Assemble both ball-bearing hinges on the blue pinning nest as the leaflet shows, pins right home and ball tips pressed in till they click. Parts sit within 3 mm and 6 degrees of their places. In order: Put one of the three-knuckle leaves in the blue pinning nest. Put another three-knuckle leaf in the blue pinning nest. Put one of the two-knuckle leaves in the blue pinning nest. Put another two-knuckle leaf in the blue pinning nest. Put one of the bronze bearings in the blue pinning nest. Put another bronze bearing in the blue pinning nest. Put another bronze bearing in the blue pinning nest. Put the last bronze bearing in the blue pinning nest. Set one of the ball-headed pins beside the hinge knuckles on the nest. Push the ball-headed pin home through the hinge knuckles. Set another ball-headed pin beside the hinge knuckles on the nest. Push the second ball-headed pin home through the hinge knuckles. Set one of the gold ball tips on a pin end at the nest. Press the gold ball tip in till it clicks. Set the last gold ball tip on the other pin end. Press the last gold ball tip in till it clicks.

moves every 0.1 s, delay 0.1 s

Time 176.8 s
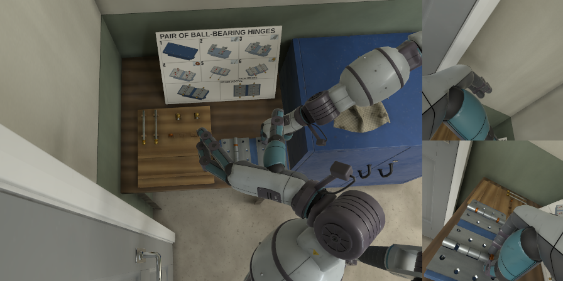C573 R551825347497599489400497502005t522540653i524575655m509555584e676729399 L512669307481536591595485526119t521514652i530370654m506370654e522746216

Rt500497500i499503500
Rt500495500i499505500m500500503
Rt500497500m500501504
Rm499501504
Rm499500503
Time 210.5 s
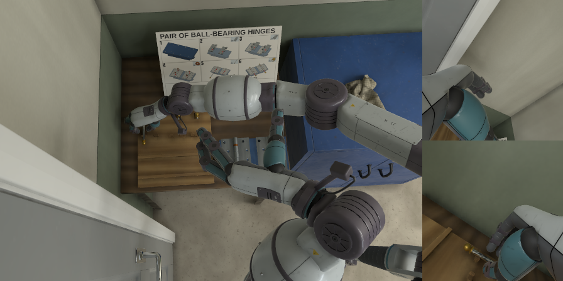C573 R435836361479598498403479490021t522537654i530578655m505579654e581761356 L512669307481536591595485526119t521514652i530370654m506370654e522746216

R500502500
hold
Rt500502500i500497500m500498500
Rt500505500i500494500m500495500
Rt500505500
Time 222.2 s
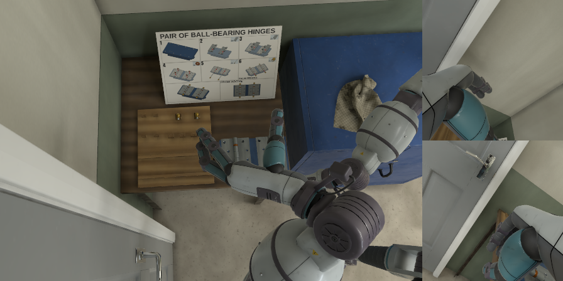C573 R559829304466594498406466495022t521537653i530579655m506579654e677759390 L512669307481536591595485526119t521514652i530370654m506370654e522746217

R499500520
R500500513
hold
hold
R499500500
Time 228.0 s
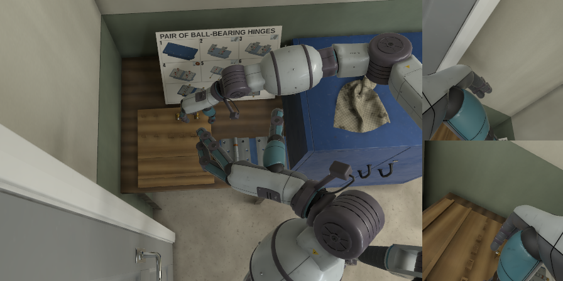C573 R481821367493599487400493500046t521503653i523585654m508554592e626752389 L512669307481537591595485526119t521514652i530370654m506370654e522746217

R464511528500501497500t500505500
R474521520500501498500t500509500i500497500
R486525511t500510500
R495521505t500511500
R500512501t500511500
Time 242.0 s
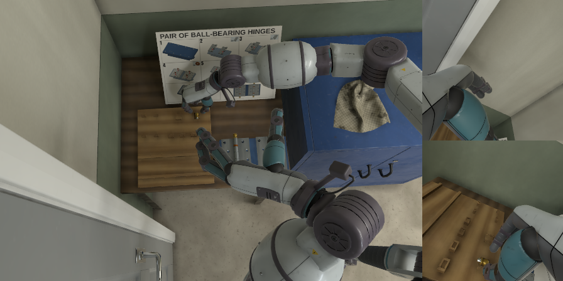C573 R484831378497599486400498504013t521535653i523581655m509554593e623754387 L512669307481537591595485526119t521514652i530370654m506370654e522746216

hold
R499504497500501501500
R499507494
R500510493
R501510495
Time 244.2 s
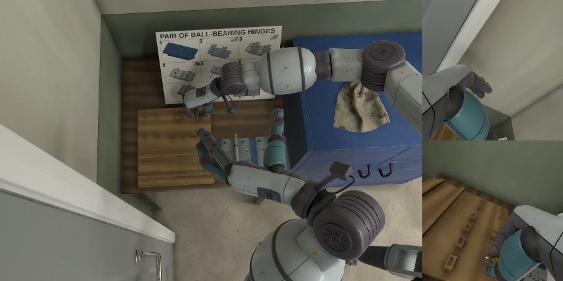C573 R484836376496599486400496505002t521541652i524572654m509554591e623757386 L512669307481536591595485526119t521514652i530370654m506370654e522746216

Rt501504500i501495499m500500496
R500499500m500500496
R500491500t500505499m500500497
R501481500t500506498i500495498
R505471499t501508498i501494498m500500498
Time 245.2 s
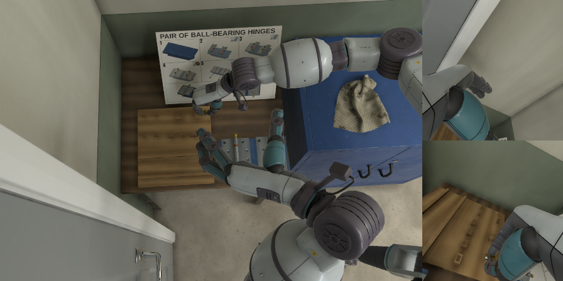C573 R495823373495599487400496505000t521543653i524571654m509555582e636749393 L512669307481536591595485526119t521514652i530370654m506370654e522746216

R554498487t502512497
R554499487t502513496i502487495
R554499487t502514496i502486495m500500501
R554499487499499499500t502515495i502485494
R554499487t502516495i502485494
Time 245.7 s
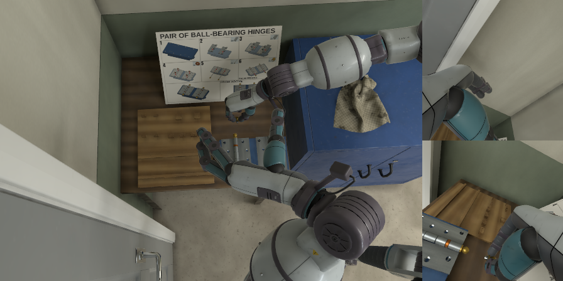C573 R523822367496599487400496504000t521543653i525570654m509555581e660739398 L512669307481536591596485526119t521514652i530370654m506370654e522746216

R553500488t503517495i503484494m500500499
R546505489t504518494i503483494
R535511491
R520514492t504520493i503481492m500500499
R507513493499499499500t503515495i502485494m500500498
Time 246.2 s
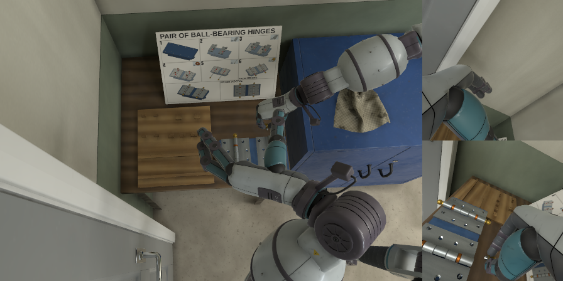C573 R548823361496599487400496504000t521544653i525570654m509555581e678726399 L512669307481536591596485526119t521514652i530370654m506370654e522746216

R500508496t502509498i501492497
hold
R500501500
Rt503510497
hold
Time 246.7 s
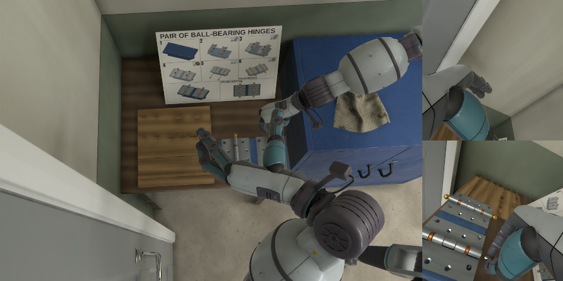C573 R550827360497599486400497503000t521543653i524570654m509555579e678727399 L512669307481536591595485526119t521514652i530370654m506370654e522746216

R500500500
R499500499500502500500
R499499496500506500500
R499499494500507500500
R500499493
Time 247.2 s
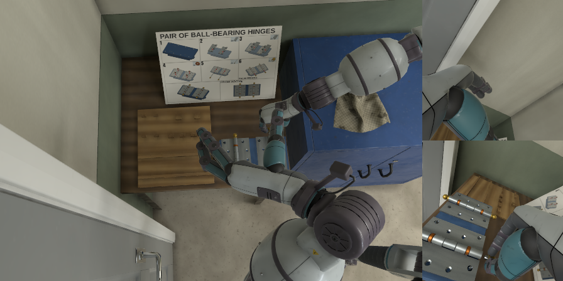C573 R550827359496599486400497507000t521544653i524570654m509555579e678727399 L512669307481537591595485526119t521514652i530370654m506370654e522746216

R500499494
R500500494
R500501493
R500501492t504512496i502489496
R501501491t505515496i503485495
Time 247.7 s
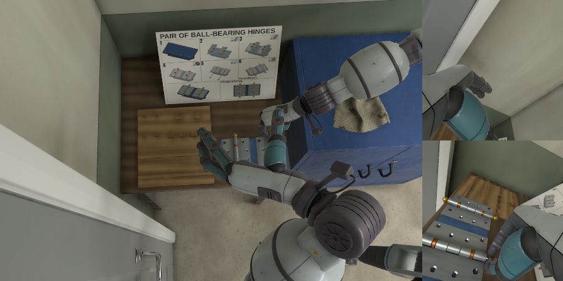C573 R550827357496599487401497510000t520544653i524571654m509555579e677728399 L512669307481537591595485526119t521514652i530370654m506370654e522746216

R500500500500500500500t506517495i503482494
R500501502i503481493
Rt507517494
Rt506518494
Rm500501499
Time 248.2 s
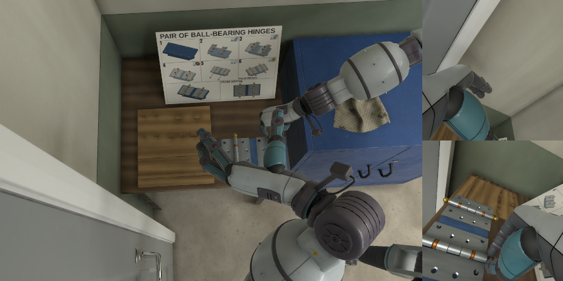C573 R549826356495599487401497510000t520544653i524569654m509555579e677728399 L512669307481536591595485526119t521514652i530370654m506370654e522746216

Rt502511496i502490496
Rt502512496i502489496m499500500
Rt502513495i502488495m500499501
Rt501497502i499504502m500498514
Rt501492502i498510502m500499514
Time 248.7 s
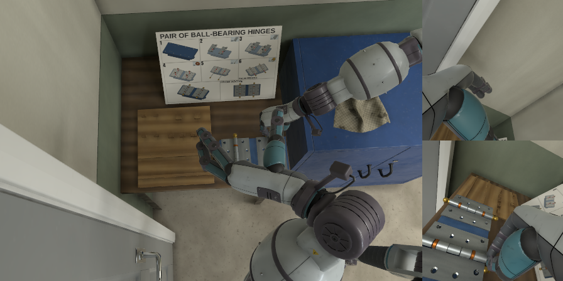C573 R549826356495599487401497510000t520550651i525564653m508556579e677728399 L512669307481536591595485526119t521514652i530370654m506370654e522746216

R500501500t501489502i498513502
R500501500t501487501i498513500
Rt501489500i499508500
Rt501494500
Rt501496500
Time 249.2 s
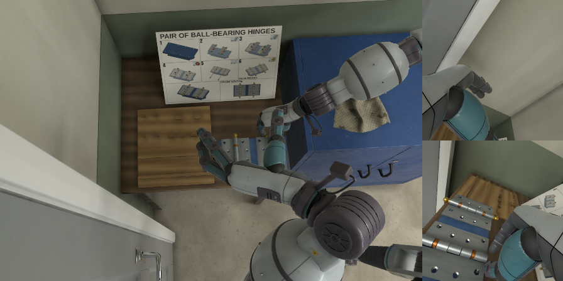C573 R549827356496599487401497510010t521537653i523579655m509555593e677728399 L512669307481536591595485526119t521514652i530370654m506370654e522746216

R500500501
R500499507t502498501
R501499513
R506501515t500501500
R511503512t500502500
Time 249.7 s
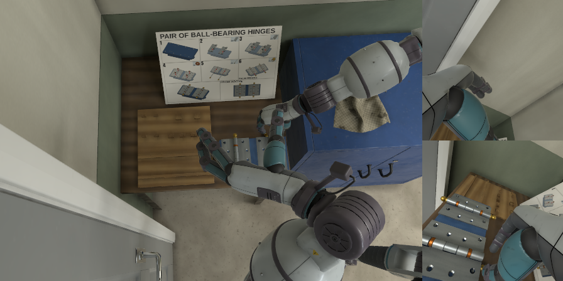C573 R550826359496599487401497510014t522533653i523580655m509555593e678727399 L512669307481536591595485526119t521514652i530370654m506370654e522746216

R513503507t499502500
R511502503
R506502500
R502501500t500501500
R500500500
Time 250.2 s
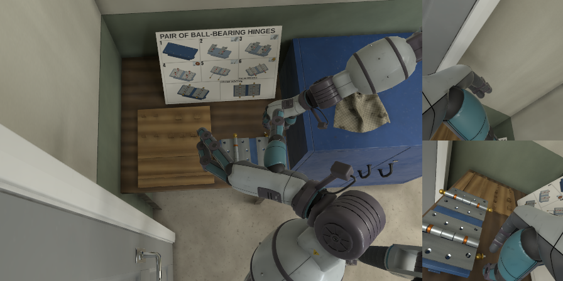C573 R555828362496599487401497510012t521535653i523580655m509555593e681723399 L512669307481536591595485526119t521514652i530370654m506370654e522746216

hold
Ri500501500
Rt500494501i499509502
Rt499478503i498523503
Rt500466502i498539500
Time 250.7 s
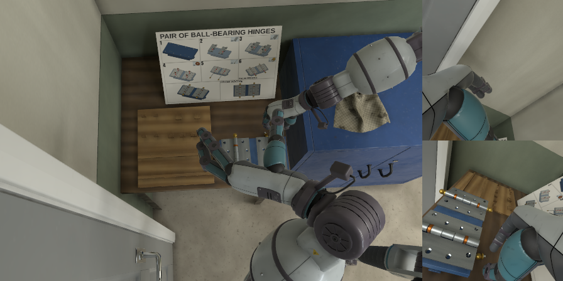C573 R555828362496599487401497510017t521533654i523585656m509555593e681723399 L512669307481536591595485526119t521514652i530370654m506370654e522746216

Rt500459497i499539496
Rt501470495
Ri501511497
hold
Rt500498500
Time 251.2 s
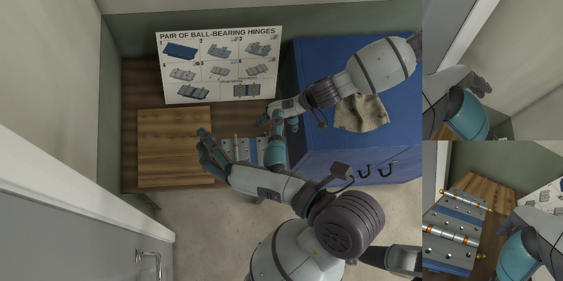C573 R555828362496599487401497510083t522488652i521628653m509555593e681723399 L512669307481536591595485526119t521514652i530370654m506370654e522746216

hold
R499501500t500509502i500498501
R497503501499497499500t500513502i500495502
R495506502499493499500t500514501i500492502
R492509503498490499500t500511500i500490501
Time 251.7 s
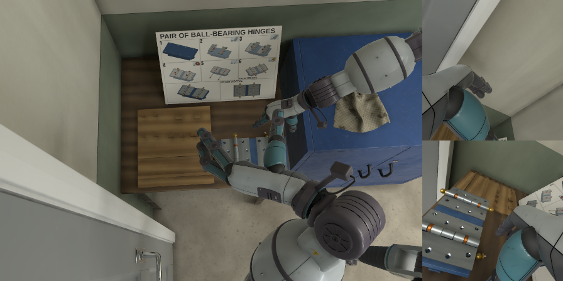C573 R554829363497599486400498507074t522496654i522626654m509555593e681724399 L512669307481536591595485526119t521514652i530370654m506370654e522746216

R491511503498488499500t500510500i500491500
R490511503498488499500t500510500i500493499
R490510503498488500500t500509497i499493499
R490510503498488499500t500510491i499492500
R491510503498488499500t502510485i500490496
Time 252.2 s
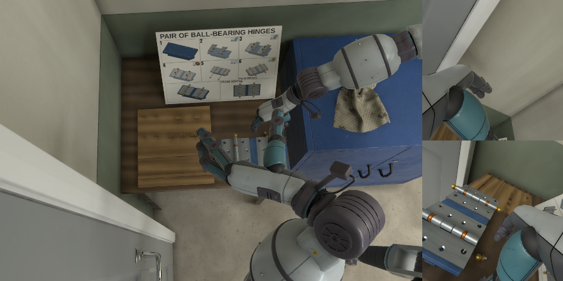C573 R550834363501598482401499488052t522511653i522611655m509555593e675730399 L512669307481537591595485526119t521514652i530370654m506370654e522746216

R493508502498490499500t502509483i501490490
R495506502499493500500t502507488i502490485
Rt501507494i503491484
Rt500506498i502491490
Rt500505500i502491496
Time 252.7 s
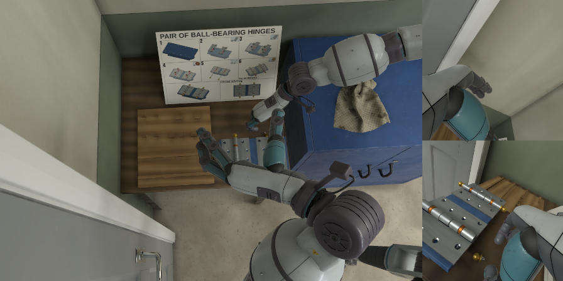C573 R547837364505598480404499473027t524526634i524592637m509555593e670735399 L512669307481537591595485526119t521514652i530370654m506370654e522746216

Rt500506500i501491500
Rt500505500i501495500
Rt500497499i500496499
Rt500496500i500499500
Rt500499500i500499500
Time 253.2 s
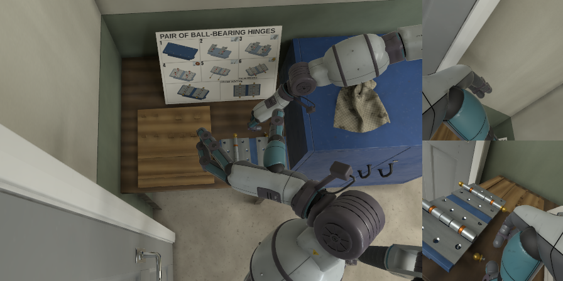C573 R547837364505598480404499473016t524532633i526583635m509555593e670735399 L512669307481536591595485526119t521514652i530370654m506370654e522746216

Rt500503500
Rt500505500
Rt500503499i500497499m500500499
Rt500506498i501493497m500500496
Rt500501500i500501500m500499500
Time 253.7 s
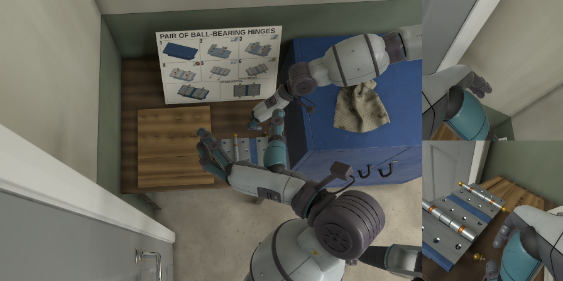C573 R547837364505598480404499473014t524534633i526581635m509555592e670735399 L512669307481536591595485526119t521514652i530370654m506370654e522746216

Ri500503501m500500502
R500501497m500500502
R501502494m500500501
R503504490499500499500
R503506488
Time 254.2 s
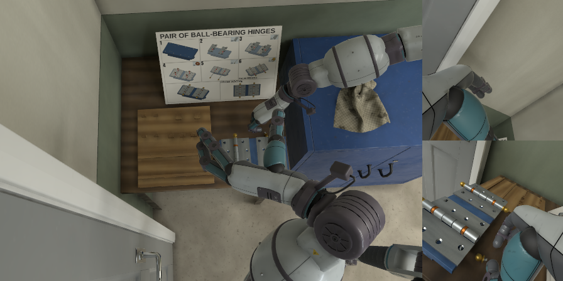C573 R547837363505598480404499473014t524534633i526582635m509554593e670736399 L512669307481536591595485526119t521514652i530370654m506370654e522746216

R503507489
R502507494
R501505498
R500503500
hold
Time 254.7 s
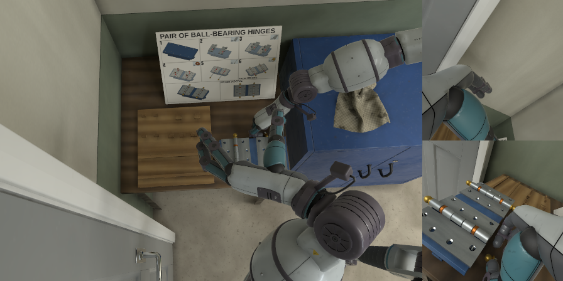C573 R548841359506598480404500473013t524534633i526582635m509554593e670737398 L512669307481536591595485526119t521514652i530370654m506370654e522746216

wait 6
R500501500
R500503500
R500505500500499500500
R500506500
R500506500
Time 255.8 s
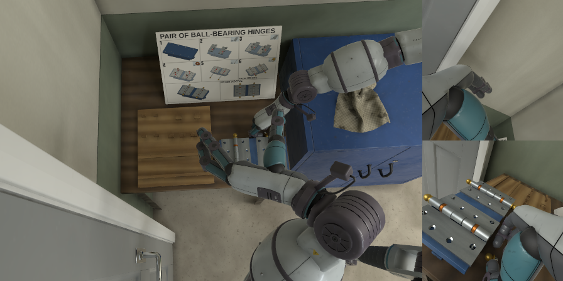C573 R548842359506598480404500473013t524534633i526582635m509554593e669738398 L512669307481536591595485526119t521514652i530370654m506370654e522746216

R500506500
R500506500
R500506500
R501506499
R501506500
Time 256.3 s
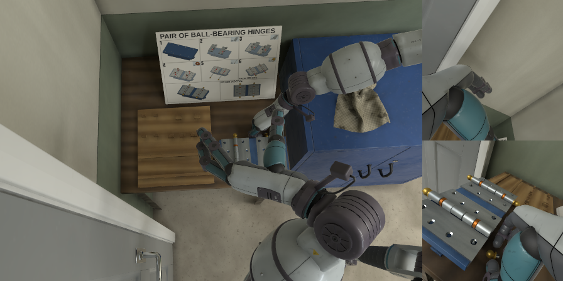C573 R548845359506598480404500472013t524534633i526582635m509554593e669740398 L512669307481536591595485526119t521514652i530370654m506370654e522746216

R500506500
R500500500
Ri499500501
hold
hold
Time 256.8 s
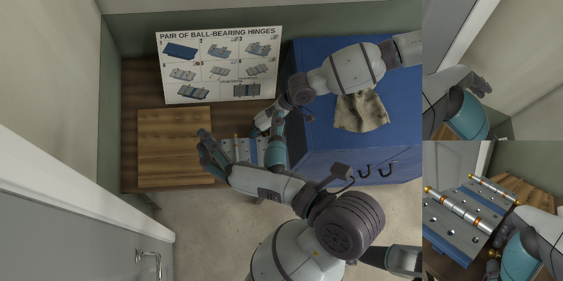C573 R549846359506598480404500472013t524534633i526582635m509554593e669740398 L512669307481537591595485526119t521514652i530370654m506370654e522746216

hold
hold
Rt500503500i500497500
Rt500505500i501495500
Ri501495500
R500501500i501495500
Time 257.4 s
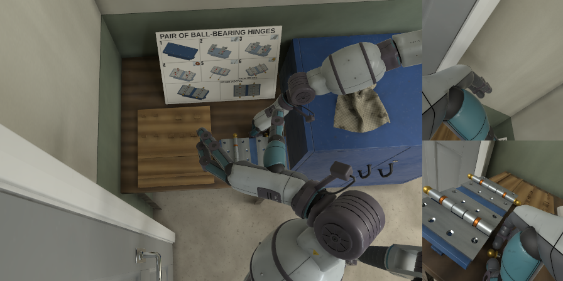C573 R548846359506598480404500472008t524538633i526578635m509554593e668740398 L512669307481536591595485526119t521514652i530370654m506370654e522746216

Ri501495500
Rt500501500i500495500
Rt500502500i500495500
R500501500t500503500i500495500
Rt500499500i500499500
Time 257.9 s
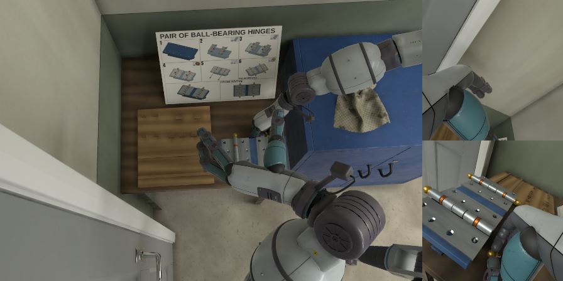C573 R548846359506598480404500472002t524540633i527571636m509554593e668740398 L512669307481536591595485526119t521514652i530370654m506370654e522746216

Rt500501499i500499498m500500498
Rt500503499i501497498m500499496
hold
Rt500504499m500500496
Rt500504499i500497499m500500496
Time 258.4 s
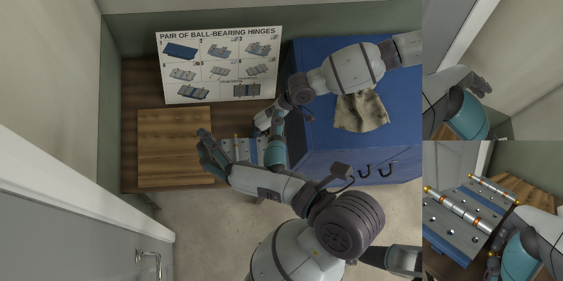C573 R549846359506598480404500472001t524541632i528570635m509553589e668740398 L512669307481536591595485526119t521514652i530370654m506370654e522746216

Ri500496499m500500496
Rm500500496
Rm500500496
hold
Rm500500496
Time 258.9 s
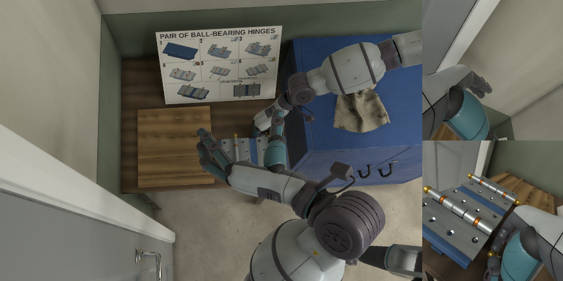C573 R548846359506598480404500472000t524541632i527570635m509554584e668740398 L512669307481536591595485526119t521514652i530370654m506370654e522746216

R500499500
R500497501
R500495502t501504499m500502499
R500493502
R500492501
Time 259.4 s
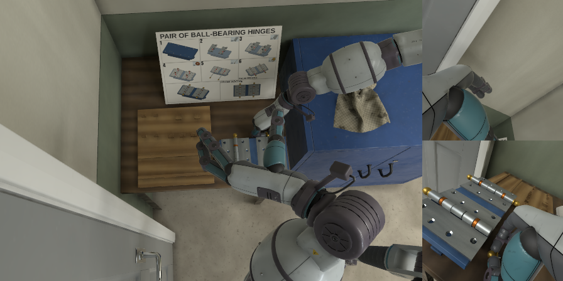C573 R549844360506598480404500473001t524541633i527570635m509555579e669739398 L512669307481536591595485526119t521514652i530370654m506370654e522746216

R500492501
R500493502
R500493502
R500495501
R500497501
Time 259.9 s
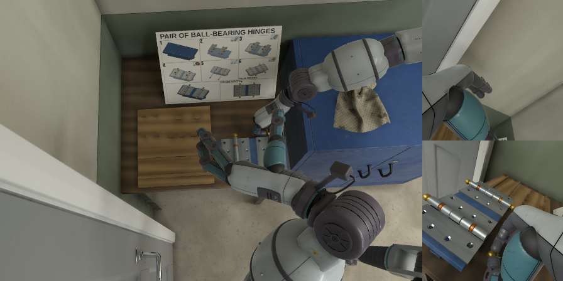C573 R549840360506598480404500472001t524541633i527570635m509556579e670737398 L512669307481536591595485526119t521514652i530370654m506370654e522746216

hold
hold
hold
R499500501502504500500
R498499503504507500500
R498497504505511500500
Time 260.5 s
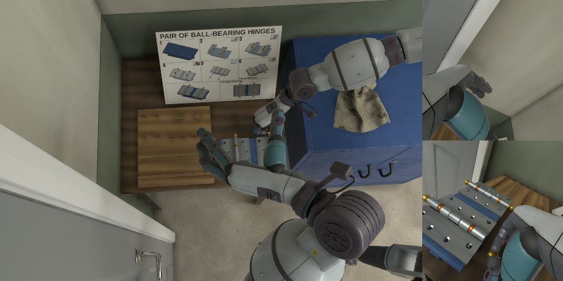C573 R548840361506598481403500474001t524541633i527570635m509556579e670737398 L512669307481536591595485526119t521514652i530370654m506370654e522746216

R497496504507514501500
R496496505509516501500
R495496506509517501500
R494496507509520500500e503513497
R494497506508526500500
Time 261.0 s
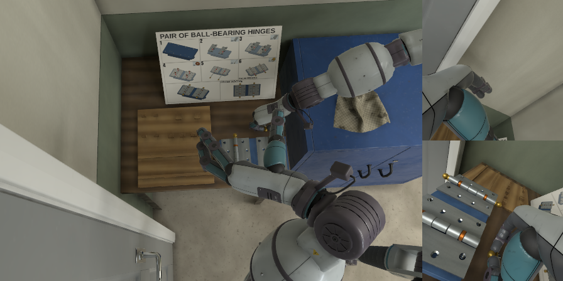C573 R547839364502600491400501497001t524541633i527570635m509556579e672736398 L512669307481536591595485526119t521514652i530370654m506370654e522746216

R493498506506530500500
R492498507503532500500
R493500506501532500500
R493501505501532500500
R493501505502533499500
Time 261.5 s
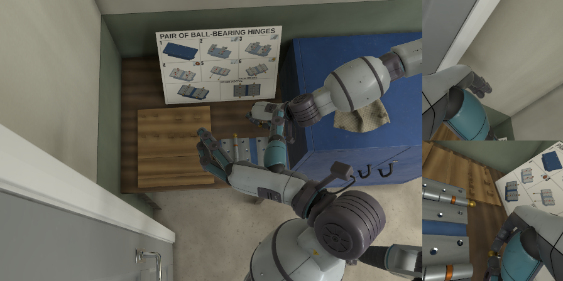C573 R543837368499600499414500550001t524541633i527570635m509556579e670747396 L512669307481536591595485526119t521514652i530370654m506370654e522746217

R493500505501533499500e475531489
R493500504501532499500e473530488
R493501505501532499500e471531486
R493502504501533498500e469531484
R493501504501532498500e466525485
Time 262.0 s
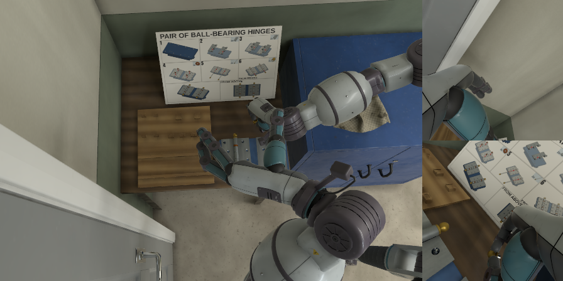C573 R539837371498600499451500587001t524541633i527570635m509556579e658762390 L512669307481536591595485526119t521514652i530370654m506370654e522746217

R494501504501530498500e467522485
R495503503501528498500e471522485
R496504502501523498500
R496506502500517499500
R497510502500511499500
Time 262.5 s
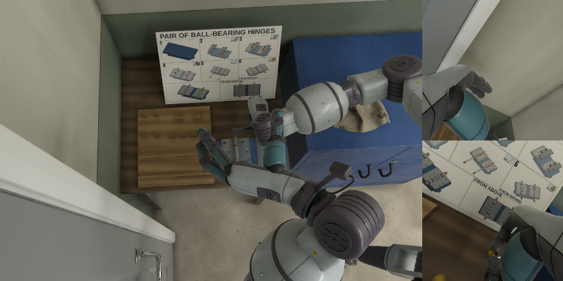C573 R536838373499600500507500600001t524541633i527570635m509556579e644773383 L512669307481537591595485526119t521514652i530370654m506370654e522746216

R499512501
R500510500
hold
hold
hold
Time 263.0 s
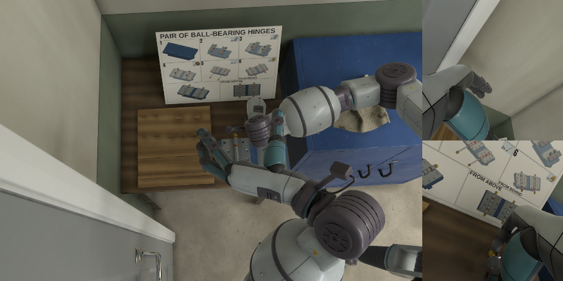C573 R535842374499600500516500599001t524541633i527570635m509556579e641777380 L512669307481537591595485526119t521514652i530370654m506370654e522746216

R500501500
R500504500
R500506500
R500506500
R500505500
